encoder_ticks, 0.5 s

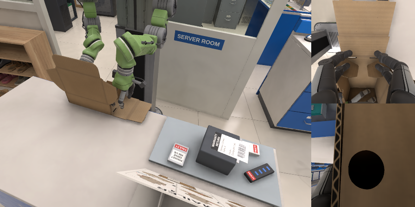R joints -35 -27 16 111 127 63 120, 484 -58 38, 84 1 -54, 2 100 5, 3, tips 18 -14 145, 18 5 144, -18 6 146, -18 -13 145. L joints 1 -23 61 74 132 145 -56, 444 165 47, 0 -16 -99, 100 -1 0, 51, tips 19 34 147, 18 -34 146, -18 -42 147, -18 40 146. Torso joints 754. Base. Camera 954 467 573, -70 -21 -68, -33 94 6
1646,1745,2229,3306,3491,2766,3414,3,18,-14,145,18,5,144,-18,6,146,-18,-13,145,2060,1785,2746,2885,3544,3703,1410,51,19,34,147,18,-34,146,-18,-42,147,-18,40,146,754,0,0,2048

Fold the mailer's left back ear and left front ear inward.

1635,1750,2219,3298,3463,2756,3457,0,18,9,132,18,-24,125,-18,-32,118,-18,24,122,2043,1786,2747,2884,3534,3705,1422,52,19,34,147,18,-34,146,-18,-35,147,-18,35,147,754,0,0,2048
